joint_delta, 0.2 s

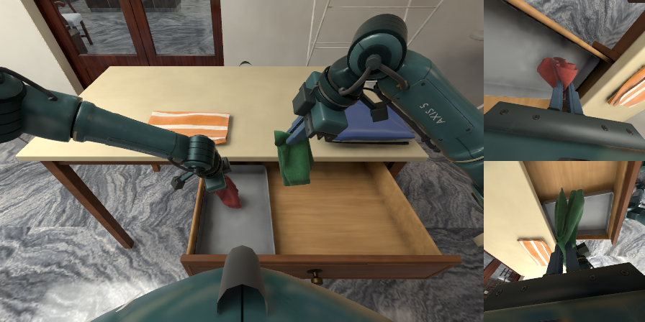R joints 65 36 -47 115 -107 99 -27, 458 -105 353, 27 31 -91, -96 1 -28, 7. L joints 95 21 -125 99 -121 48 20, 512 64 148, 42 -11 -90, 88 28 38, 8. Torso joints 378. Base. Head 0 46. Camera 110 0 638, 70 0 -72, 0 -100 0

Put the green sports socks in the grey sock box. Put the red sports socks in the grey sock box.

R500500500500500500500500 L480501497517492507520501 B500500500 E501500
